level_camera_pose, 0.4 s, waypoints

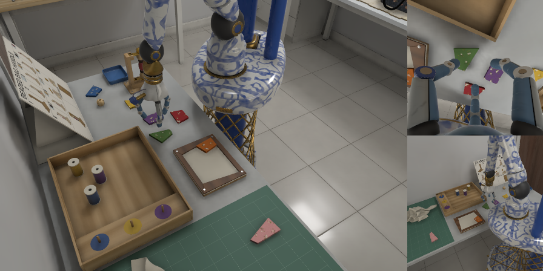R -167 733 845, -5 100 -5, -37 2 93, 65, tips 0 -40 147, 35 21 147, -35 20 147. Base. Camera 808, 0 70 71, 100 0 0
R458683461495600495463502593065t500500500i500500500m500500500 B500500500

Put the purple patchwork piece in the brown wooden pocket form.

R454684479500600500495500600066i501500500
